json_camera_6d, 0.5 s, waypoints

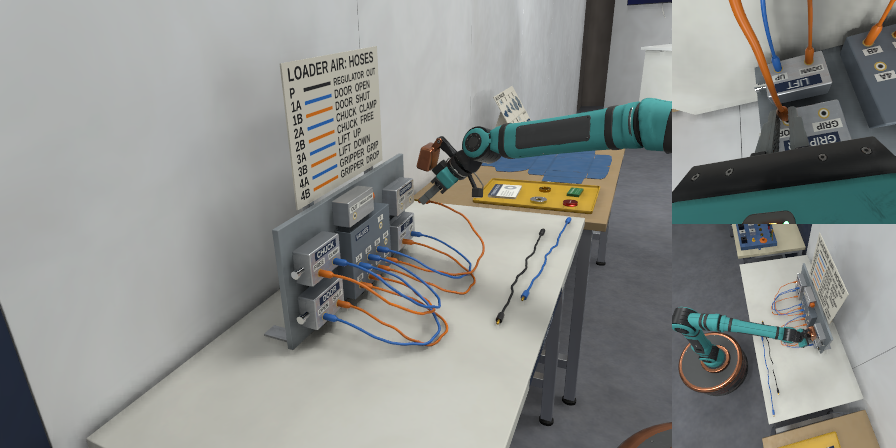R 250 -72 1447, -55 57 60, -50 35 -79, 13. Camera 650, -8 -93 -36
{"arm": {"position": [0.250, -0.072, 1.447], "rotation": [0.664, 0.742, -0.093, -0.502, 0.350, -0.791], "gripper": 0.013}}

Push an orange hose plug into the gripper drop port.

{"arm": {"position": [0.245, -0.072, 1.450], "rotation": [0.662, 0.744, -0.093, -0.502, 0.348, -0.792], "gripper": 0.000}}
